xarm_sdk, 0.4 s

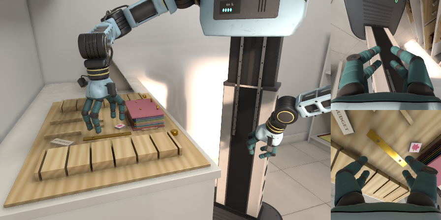R 453 -289 872, -4 1 -100, -100 -1 4, 78, tips 19 -46 131, 19 48 131, -19 48 131, -19 -48 131. L 74 86 697, -31 -35 -88, 22 -93 29, 19, tips 19 18 131, 19 -18 131, -19 -18 131, -19 18 131. Base. Camera 894 213 1140, -79 -51 -34, -54 84 -2
right.set_servo_cartesian([452.6, -289.2, 872.3, 177.6, 0.7, -89.6])
right.set_gripper_position(593)
right.move_thumb(18.9, -46.0, 131.0)
right.move_index(18.6, 48.2, 131.4)
right.move_middle(-18.6, 47.9, 131.4)
right.move_ring(-18.6, -48.0, 131.5)
left.set_servo_cartesian([73.8, 86.0, 697.1, 161.8, 21.5, 6.5])
left.set_gripper_position(148)
left.move_thumb(18.6, 17.6, 130.7)
left.move_index(18.6, -18.1, 130.8)
left.move_middle(-18.6, -18.1, 130.9)
left.move_ring(-18.6, 18.1, 131.1)
base.move(0.0, 0.0, 0.0)

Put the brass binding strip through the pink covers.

right.set_servo_cartesian([446.1, -296.1, 851.7, 178.6, 0.8, -71.5])
right.set_gripper_position(295)
right.move_thumb(18.8, -26.5, 110.4)
right.move_index(18.6, 27.6, 111.3)
right.move_middle(-18.6, 27.0, 111.2)
right.move_ring(-18.6, -26.9, 111.3)
left.set_servo_cartesian([73.9, 86.2, 697.1, 161.8, 21.5, 6.5])
left.set_gripper_position(151)
left.move_thumb(18.6, 17.8, 130.5)
left.move_index(18.6, -18.4, 130.4)
left.move_middle(-18.6, -18.4, 130.4)
left.move_ring(-18.6, 18.1, 130.4)
base.move(-0.1, 0.2, 0.0)
